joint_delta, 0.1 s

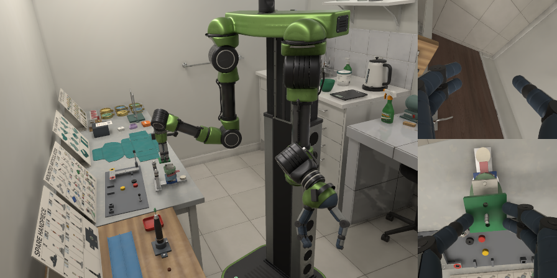R joints 27 -7 125 -41 -107 -113, 335 -429 961, 1 0 -100, 35 94 1, 37, tips 0 -27 145, 12 27 147, -12 27 147. L joints 36 -4 134 -45 -78 -108, 388 562 1093, 41 46 -79, -38 87 31, 67, tips 0 42 145, 12 -42 147, -12 -41 147. Torso joints 692. Base. Camera 986 983 1705, -50 -77 -40, -81 58 -8

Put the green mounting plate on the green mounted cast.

R500490500500505510485t500515495i500487496m500487496 L500500500500500500501t500500500i500500500m500500500 B500500500
